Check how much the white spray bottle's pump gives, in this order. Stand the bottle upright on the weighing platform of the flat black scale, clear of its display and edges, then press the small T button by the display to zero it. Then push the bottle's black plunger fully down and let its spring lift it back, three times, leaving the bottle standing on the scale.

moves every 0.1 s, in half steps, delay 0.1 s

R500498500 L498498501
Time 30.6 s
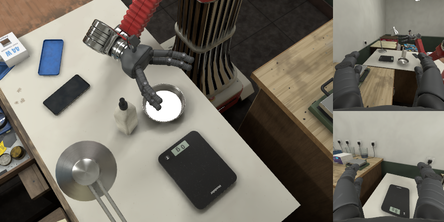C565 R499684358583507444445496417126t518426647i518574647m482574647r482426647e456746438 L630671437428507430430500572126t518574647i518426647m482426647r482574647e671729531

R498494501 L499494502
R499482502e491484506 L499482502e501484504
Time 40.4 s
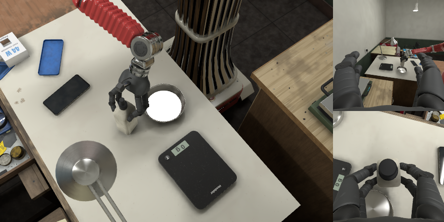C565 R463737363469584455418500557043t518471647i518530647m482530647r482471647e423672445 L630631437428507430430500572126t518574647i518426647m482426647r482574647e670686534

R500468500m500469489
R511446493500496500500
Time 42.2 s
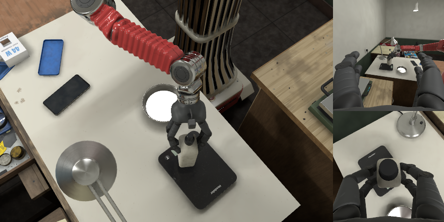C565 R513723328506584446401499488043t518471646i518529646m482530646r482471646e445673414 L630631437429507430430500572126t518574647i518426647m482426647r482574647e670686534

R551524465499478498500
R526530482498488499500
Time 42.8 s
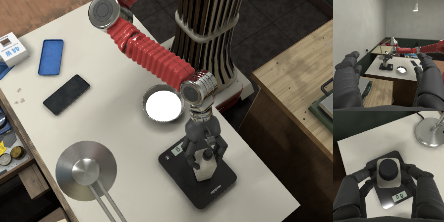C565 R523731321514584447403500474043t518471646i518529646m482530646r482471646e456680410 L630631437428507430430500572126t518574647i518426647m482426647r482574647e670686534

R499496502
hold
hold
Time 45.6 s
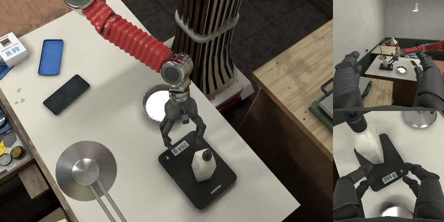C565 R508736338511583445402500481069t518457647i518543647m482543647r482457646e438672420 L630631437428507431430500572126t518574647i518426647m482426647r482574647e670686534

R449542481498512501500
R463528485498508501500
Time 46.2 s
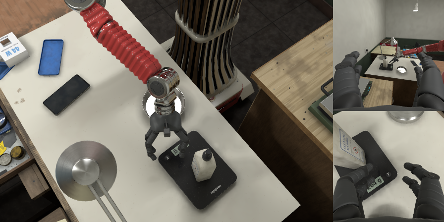C565 R496747332505582444400500491069t518457647i518543647m482543647r482457646e438674422 L630631437428507430430500572126t518574647i518426647m482426647r482574647e670686534

hold
Rt500504501i500499501m500499501r500501501
Rt500520505i500491505m500492505r500508505
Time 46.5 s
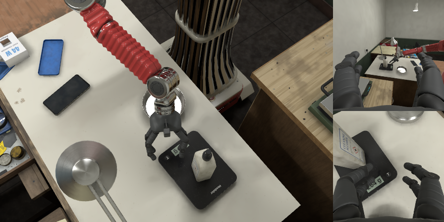C565 R496747332505582444400500491069t518457647i518543647m482543647r482457647e438674422 L630631437428507430430500572126t518574647i518426647m482426647r482574647e670686534

Rt500544503i500479508m500479508r500521508
Rt500562493i500472508m500472508r500528508
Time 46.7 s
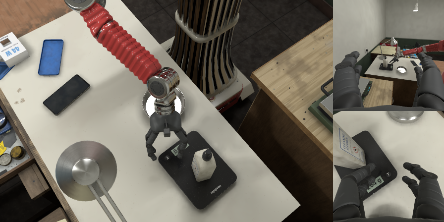C565 R496747332505582444400500491056t518468650i518540650m482540650r482460649e438674422 L630631437428507430430500572126t518574647i518426647m482426647r482574647e670686534

Rt500563481i500473504m500472504r500528504
hold
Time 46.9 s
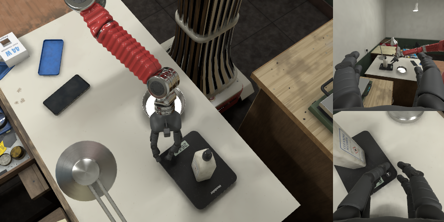C565 R496747332505582444400500491016t518497651i518529655m482529655r482471655e438674422 L630631437428507430430500572126t518574647i518426647m482426647r482574647e670686534

Ri500483498r500513499
Rt499510493i500487499m500494499r500507498
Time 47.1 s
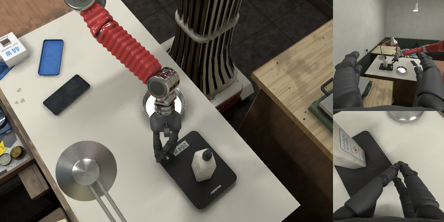C565 R496747332505582444400500491000t518521645i518530658m482512656r482488656e438674422 L630631437428507430430500572126t518574647i518426647m482426647r482574647e670686534

Rt496504496i500475490m500494492r500513490
Rt489492500i500476474m500495476r500504475
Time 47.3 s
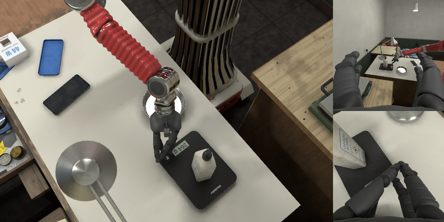C565 R496747332505582444400500491000t518520645i518530658m482509655r482493654e438674422 L630631437428507430430500572126t518574647i518426647m482426647r482574647e670686534

Rt485481501i500483457m500501459r500500461
Rt486482500i500488456m500502462r500493461
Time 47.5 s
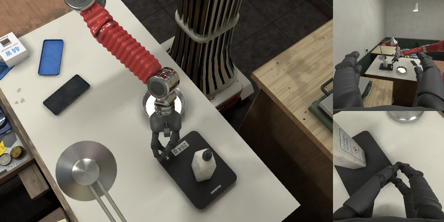C565 R496747332505582444400500491000t512517645i518523650m482507644r482496643e438674422 L630631437428507430430500572126t518574647i518426647m482426647r482574647e670686534

Rt493486501i500494468m500503472
Rt496494499i500504491m500502490
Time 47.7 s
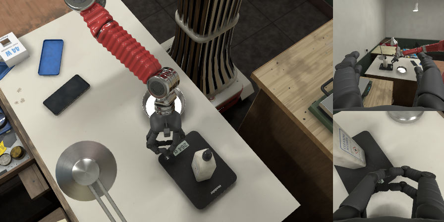C565 R496747332505582444400500491000t503502646i518510616m482508616r482493615e438674422 L630631437428507430430500572126t518574647i518426647m482426647r482574647e670686534

Rt498498500i500502497m500503497r500497497
Ri500501498m500502498r500499499
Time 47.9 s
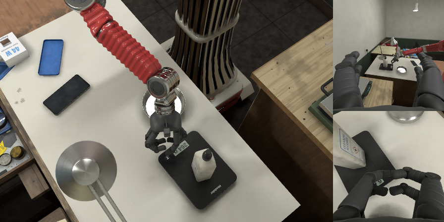C565 R496747332505582444400500491000t500499646i518512611m482510611r482490609e438674422 L630631437428507430430500572126t518574647i518426647m482426647r482574647e670686534

R498508501
R498526501i500499498r500500499
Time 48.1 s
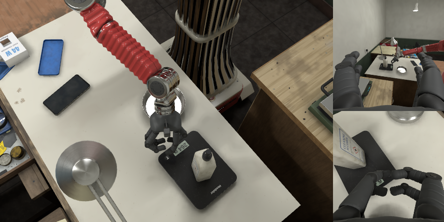C565 R496747332505582444400500491000t500499646i518512610m482511610r482489609e438674422 L630631437428507430430500572126t518574647i518426647m482426647r482574647e670686534

R498538501t500501500
R499536498t500502500
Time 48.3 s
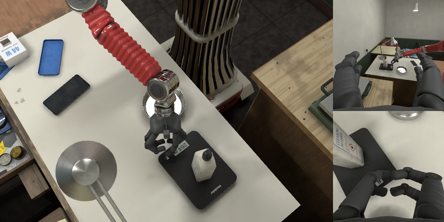C565 R496751332505582444400500491000t500499646i518512609m482511609r482489608e439676422 L630631437428507430430500572126t518574647i518426647m482426647r482574647e670686534

R500530500
R499522502t500500501
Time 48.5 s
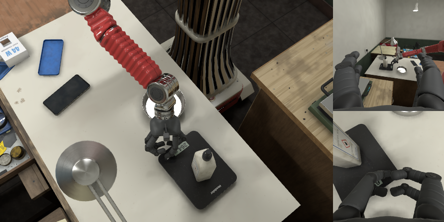C565 R496755332505582444400500491000t500500646i518512608m482511609r482489608e440679423 L630631437428507430430500572126t518574647i518426647m482426647r482574647e670686534

R499516502
R498514501
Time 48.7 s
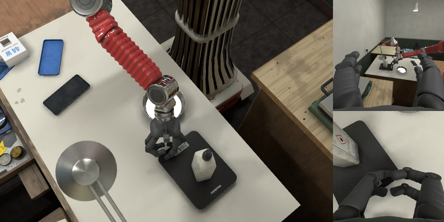C565 R496757332505582443400500491000t500500646i518512608m482511609r482489608e441681423 L630631437428507430430500572126t518574647i518426647m482426647r482574647e670686534

R499512502
hold
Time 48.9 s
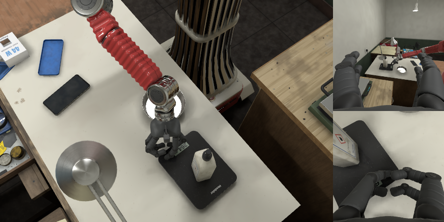C565 R496757332505582443400500491000t500502646i518512608m482511609r482489608e442681423 L630630437428507430430500572126t518574647i518426647m482426647r482574647e670686534

R496512501
Rt500497502
Rt500496502
R496502501
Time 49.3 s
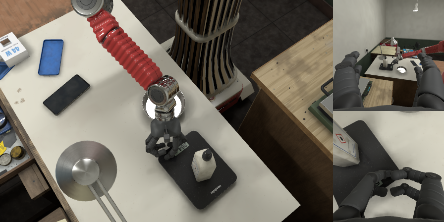C565 R496758332505582443400500491000t500502646i518512608m482511609r482489608e442681423 L630631437428507430430500572126t518574647i518426647m482426647r482574647e670686534

R496484501t500495502
R502458499499502498500
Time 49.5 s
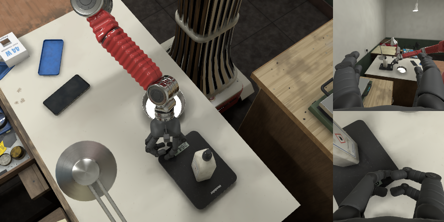C565 R496757332505582443400500491000t501501647i518512608m482511609r482489608e441681423 L630631437428507430430500572126t518574647i518426647m482426647r482574647e670686534

R508430498499506496500
R515412500498508494500t500501499
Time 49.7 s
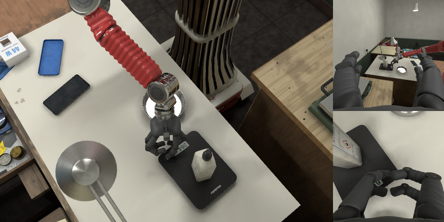C565 R496752332505582443400501492000t500498648i518512608m482511609r482489608e440679423 L630631437428507430430500572126t518574647i518426647m482426647r482574647e670686534

R522400496498510492500t500502499
R526396495500510492500
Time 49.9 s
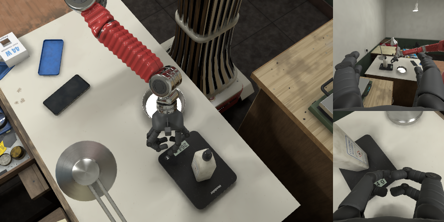C565 R497745332505582442400502495000t500498648i518512608m482511609r482489608e438675422 L630631437428507430430500572126t518574647i518426647m482426647r482574647e670686534

R526394497500512492500
R529400498499514490500
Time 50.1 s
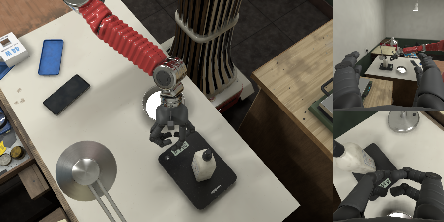C565 R501730331505581442400506500000t500499647i518512608m482511609r482489608e437671420 L630631437428507430430500572126t518574647i518426647m482426647r482574647e670686534

R538402494499516488500
R552408492498518486500
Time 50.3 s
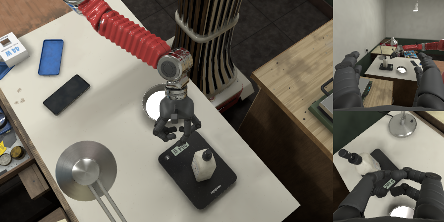C565 R503723331505581441400509504000t500500647i518512608m482511609r482489608e438668418 L630631437428507430430500572126t518574647i518426647m482426647r482574647e670686534

R564426493497522482500
R566446490495522483500e561550473
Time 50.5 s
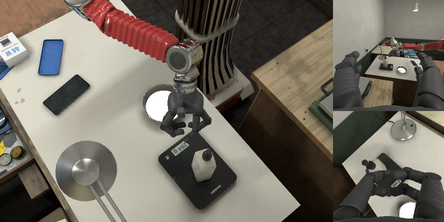C565 R510711330506580440402516512000t500500647i518512608m482511609r482489608e441669416 L630631437428507430430500572126t518574647i518426647m482426647r482574647e670686534

R559464490496518486500
R542482495497514490500
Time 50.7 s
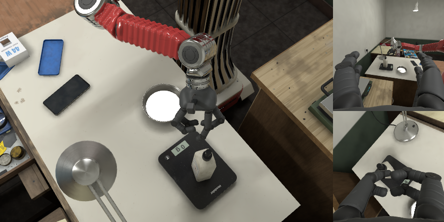C565 R516706329506579439404521519000t500500647i518512608m482511609r482489608e448674412 L630631437429507430430500572126t518574647i518426647m482426647r482574647e670686534

R524488498498508494500
R509496502
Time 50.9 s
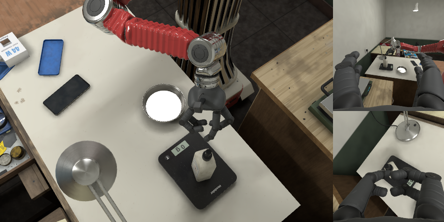C565 R521704328505578438406525524000t500500647i518512608m482511609r482489608e453678410 L630631437429507430430500572126t518574647i518426647m482426647r482574647e670686534

R502496499499500498500
hold
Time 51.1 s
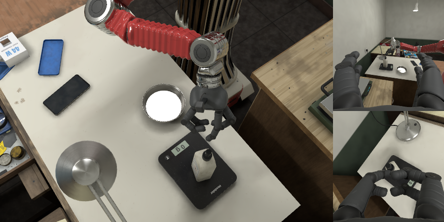C565 R523704328505578438407526525000t500500647i518512608m482511609r482489608e454678410 L630631437428507430430500572126t518574647i518426647m482426647r482574647e670686534

hold
R499498502
R498498494
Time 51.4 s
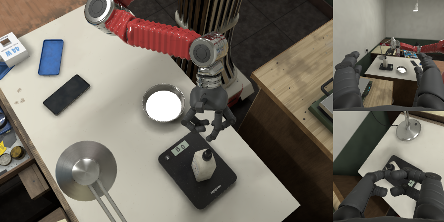C565 R523704328506578438407526525000t500500647i518512608m482511609r482489608e454678410 L630631437428507430430500572126t518574647i518426647m482426647r482574647e670686534

R501498479
R502502470
